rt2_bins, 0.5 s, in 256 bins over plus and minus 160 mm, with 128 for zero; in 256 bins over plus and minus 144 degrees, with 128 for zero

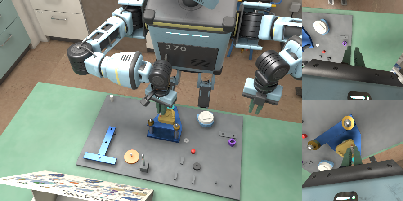R 408 -55 989, 0 0 -100, -29 -96 0, 9. L 409 278 1083, 0 0 -100, 18 98 0, 12. Base. Camera 1042 96 1843, -61 -18 -77, -23 97 -5

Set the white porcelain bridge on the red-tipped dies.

0 128 128 121 128 128 128 241 128 128 128 128 128 128 227 128 128 128
